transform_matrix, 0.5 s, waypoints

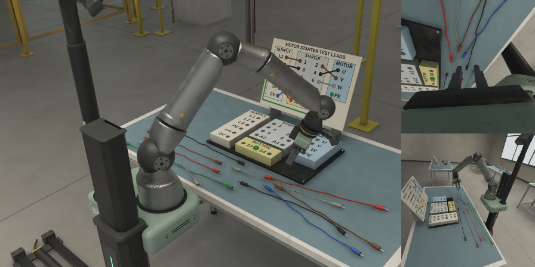R 426 -229 1001, -15 38 -91, -93 -36 0, 26. Base. Camera -710 -1002 1888, 60 63 -49, 70 -71 -7
matrix: 0.331 -0.931 -0.152 0.426 -0.850 -0.364 0.381 -0.229 -0.410 0.003 -0.912 1.001; gripper: 0.026
base: 0.000 0.000 0.000

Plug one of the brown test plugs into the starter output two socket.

matrix: -0.088 -0.994 0.058 0.434 -0.826 0.105 0.553 -0.222 -0.556 0.000 -0.831 0.929
